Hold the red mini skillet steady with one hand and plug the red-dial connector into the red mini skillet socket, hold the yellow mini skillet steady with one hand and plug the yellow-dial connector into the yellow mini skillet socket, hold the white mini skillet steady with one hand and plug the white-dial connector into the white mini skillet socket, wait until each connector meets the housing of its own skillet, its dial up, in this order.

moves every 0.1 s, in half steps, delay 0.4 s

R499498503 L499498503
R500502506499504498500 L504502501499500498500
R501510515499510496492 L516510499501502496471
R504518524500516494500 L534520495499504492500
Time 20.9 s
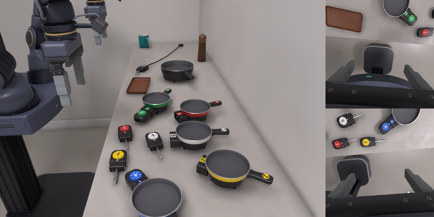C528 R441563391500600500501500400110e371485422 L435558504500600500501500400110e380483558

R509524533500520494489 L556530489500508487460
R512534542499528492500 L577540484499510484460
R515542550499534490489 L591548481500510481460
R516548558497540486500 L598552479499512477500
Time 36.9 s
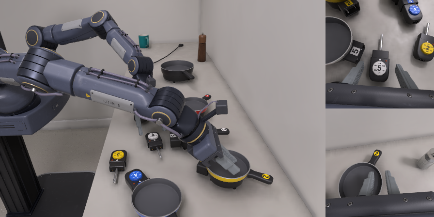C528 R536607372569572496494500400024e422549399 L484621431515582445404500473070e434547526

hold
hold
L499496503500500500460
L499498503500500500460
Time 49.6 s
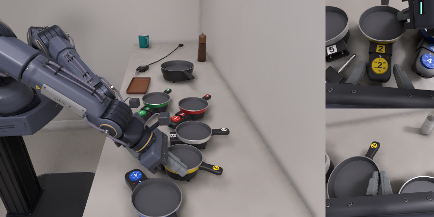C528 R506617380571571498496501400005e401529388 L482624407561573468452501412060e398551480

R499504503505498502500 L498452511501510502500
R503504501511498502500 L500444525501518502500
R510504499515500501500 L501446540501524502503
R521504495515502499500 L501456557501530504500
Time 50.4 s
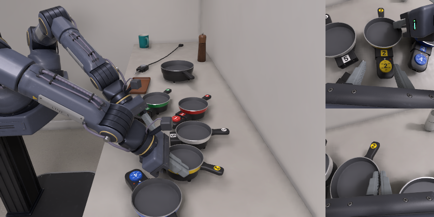C528 R507617379570571506496512401004e399534384 L482611413554574460440501420060e401536486

R552498484500506500500 L501508570501530502505
R548498486498506501500 L500508549503520501500
R546500486 L499506534503514501500
R537500490496502499500
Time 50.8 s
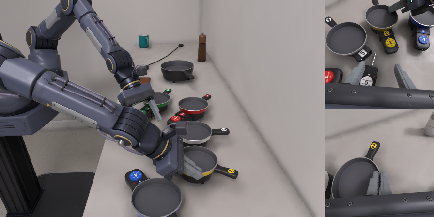C528 R517617376571571506492516402004e405541385 L483609430541576449421500438065e415523508

R526500491492502501500 L499502509
R513498495484502501500
R508500497477502501500 L499500503
R502500499477502501500
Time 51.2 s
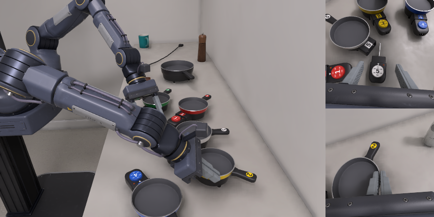C528 R527617373571571504490516402004e413548390 L483611439533577445413501450070e424523524

R502502499482500502500
R499502498
hold
R497504499494502500500
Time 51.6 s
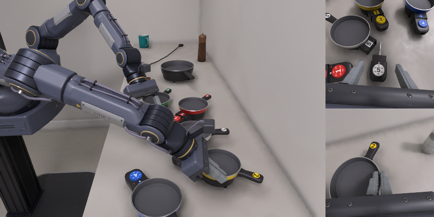C528 R530617372570571497490506401004e417549394 L483611439532577445413500450070e425524525

hold
hold
R496498501498500501519
R498494505500500500500
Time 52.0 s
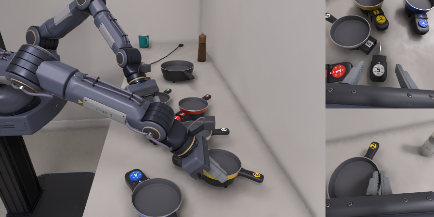C528 R530617373570571495490502401005e418547395 L483611439532577445413500450070e425524525

R496488506
R496480506496498499500e497492497
R496468512496492499500
R498454526498484501500
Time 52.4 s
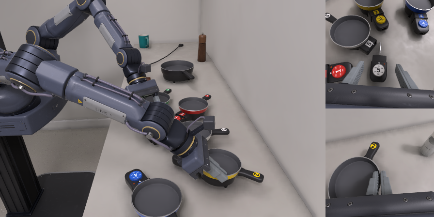C528 R530616373570571495490503401004e418547395 L483611439532577445413500450070e425524525

R496454550499472503500
R495462572497460503500
R495474590498450505500
R493488602498446505500
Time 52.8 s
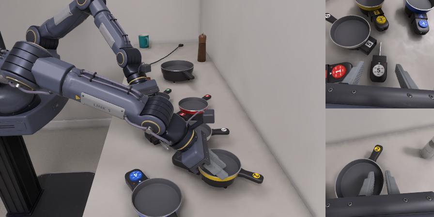C528 R530612375570571497494502400024e417545394 L483611439532577445413500450070e425524525

R492496611499444504500
R492500611497442503500
R493502602497448503500
R493504585499456503500
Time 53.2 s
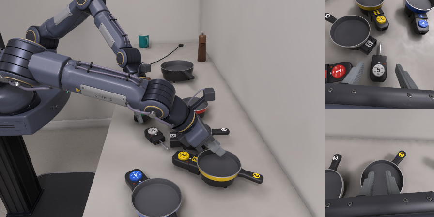C528 R530605390565574517524501403024e415543394 L483611439532577445413500450070e425524525

R494504561499468503500
R493504536498480501500
R494500519
R496498508
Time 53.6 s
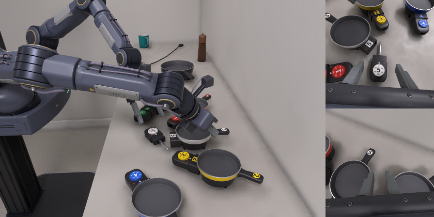C528 R528606411553576538559500419024e420547397 L483611439532577445413500450070e425524525

hold
hold
hold
hold
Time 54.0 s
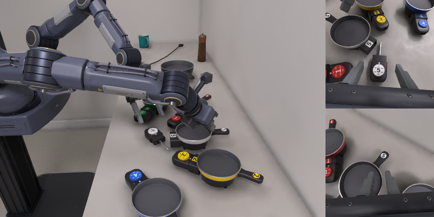C528 R528607418547577544569500427024e423549400 L483611439532577445413500450070e425524525

R498498501
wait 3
R498510501 L498508501
R498526501 L498522501
R497544499 L501540502
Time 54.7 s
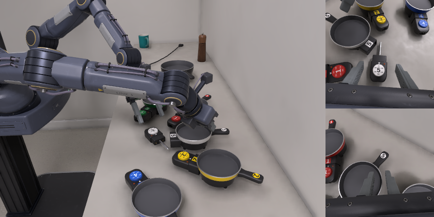C528 R528607418547577544569500427024e423550401 L483611439532577445413500450070e425524525

R498550501 L501552502
R498540501 L499554503
R498522501 L498546501
L496530501
R496504501 L498518501
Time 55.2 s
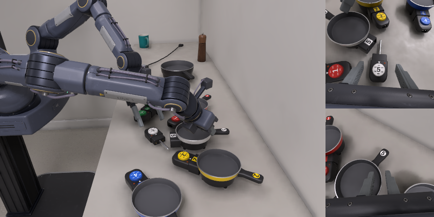C528 R528612418547577544569500427024e424553401 L483616439532577445413500450070e426526524

hold
L499500503
hold
R496504501498500501476 L499498503498500501460
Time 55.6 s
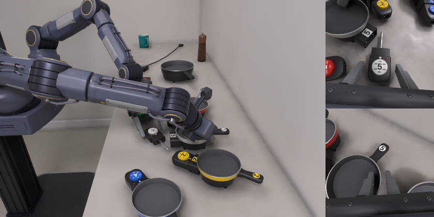C528 R528618418547576544569500427024e424556401 L483626439532577445413500450070e428533522

L498498501498500501460
L498498501500500500460
hold
L499498503500500500460
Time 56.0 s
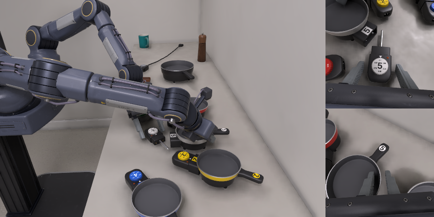C528 R528618418547576544569500427024e424556401 L483627439532577445413500450070e428533522

L499498503500500500460
L499498503500500500490
L498498501500500500490
L499498503500500500490
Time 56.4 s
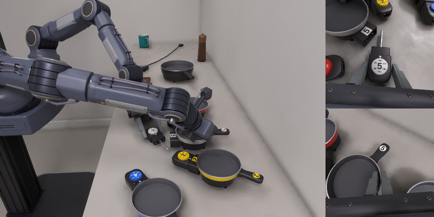C528 R528618417547576545569500427006e424556401 L483627438532577444413500450050e428534522

R499506503497500499500
hold
L498498501
hold
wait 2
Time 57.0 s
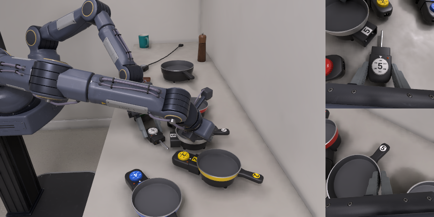C528 R528618417546576545569501427005e425557401 L483627439532577444413500450049e429534522

R499504503 L499492503500498500500
R497502503 L498486501500496500500
R497502503497502499500 L496474501499490498500
R496502501497506499500 L492468501499484498500
R496502499497508497500 L487462500500474500500
R496502499495510498500 L483464500500464500500
R496502499495512498500 L478470497500458500500
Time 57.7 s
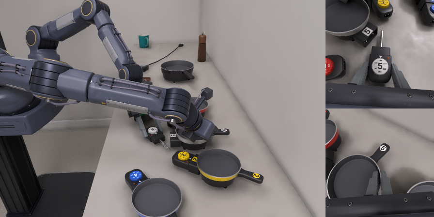C528 R528618417546576545569502427005e424557401 L483626439532577445414500449049e428532522

R496502499497512497500 L471478495500454500500
R496502499497512499500 L469490496502452499500
R496502499497514499500 L467498497502452499500
R496502499497512497500 L472508497500456500500
